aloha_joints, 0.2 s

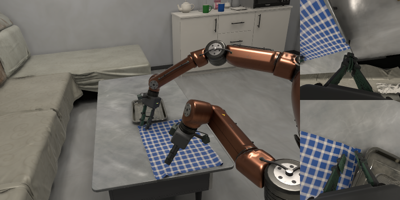R joints -66 143 52 51 147 -44 126, 818 -614 28, 33 9 -94, 57 -82 12, 38. L joints 104 29 -69 96 60 -79 55, 779 -150 127, 35 -24 -91, 56 83 -1, 0. Torso joints 16. Camera 939 637 786, -12 -89 -43, -98 16 -7
[1.818, 0.503, -1.208, 1.671, 1.045, -1.375, 0.964, 0.00, -1.157, 2.504, 0.912, 0.889, 2.561, -0.763, 2.191, 0.27, 0.016]

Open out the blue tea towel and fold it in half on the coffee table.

[1.818, 0.503, -1.208, 1.670, 1.046, -1.375, 0.963, 0.00, -1.154, 2.504, 0.908, 0.895, 2.559, -0.759, 2.194, 0.27, 0.016]
